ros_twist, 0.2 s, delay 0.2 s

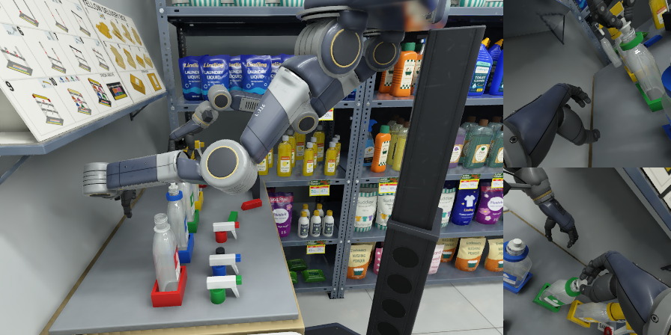R 540 228 269, 9 3 -100, 76 64 8, 5, tips 14 37 124, 24 57 125, 6 57 124, -10 41 60, -21 40 55. L 587 404 171, 27 -21 -94, -75 57 -34, 57, tips 15 -11 125, 24 -83 126, 6 -83 126, -10 -40 66, -21 -39 59. Base. Camera -134 768 563, 55 -75 -36, -81 -59 -1

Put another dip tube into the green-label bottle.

right_twist: {linear: {x: 0.000, y: -0.001, z: -0.009}, angular: {x: 0.01, y: -0.01, z: 0.00}}
right_gripper: {position: 0.000}
right_thumb: {thumb_x: 0.000, thumb_y: 0.000, thumb_z: 0.000}
right_index: {index_x: 0.000, index_y: 0.000, index_z: 0.000}
right_middle: {middle_x: 0.000, middle_y: 0.000, middle_z: 0.000}
right_ring: {ring_x: 0.000, ring_y: 0.000, ring_z: 0.000}
right_little: {little_x: 0.000, little_y: 0.000, little_z: 0.000}
left_twist: {linear: {x: 0.000, y: 0.000, z: 0.000}, angular: {x: 0.00, y: 0.00, z: 0.00}}
left_gripper: {position: 0.057}
left_thumb: {thumb_x: 0.000, thumb_y: 0.000, thumb_z: 0.000}
left_index: {index_x: 0.000, index_y: 0.000, index_z: 0.000}
left_middle: {middle_x: 0.000, middle_y: 0.000, middle_z: 0.000}
left_ring: {ring_x: 0.000, ring_y: 0.000, ring_z: 0.000}
left_little: {little_x: 0.000, little_y: 0.000, little_z: 0.000}
cmd_vel: {linear: {x: 0.000, y: 0.000}, angular: {z: 0.00}}
